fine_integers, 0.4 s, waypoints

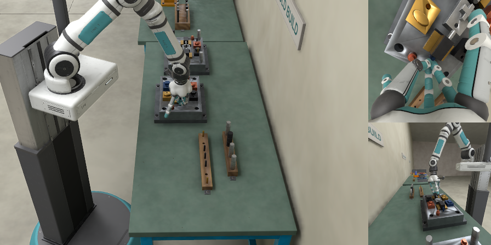R 373 390 953, -11 23 -97, 99 13 -8, 0, tips 0 -4 146, 101 -33 139, 4 6 151, -7 5 147, -104 -34 137. Base. Camera 1019 -1079 2164, -30 71 -64, 92 40 1
37299,39026,95282,-19252,-21659,-1493,0,0,-383,14648,10080,-3257,13853,418,575,15061,-735,530,14712,-10445,-3404,13661,0,0,0

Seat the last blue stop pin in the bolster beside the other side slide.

37291,38957,96689,-19261,-21690,-1453,431,0,1138,13644,9690,-3097,14070,-782,-1031,13959,373,-575,13807,-10044,-3298,13942,-31,-86,-8
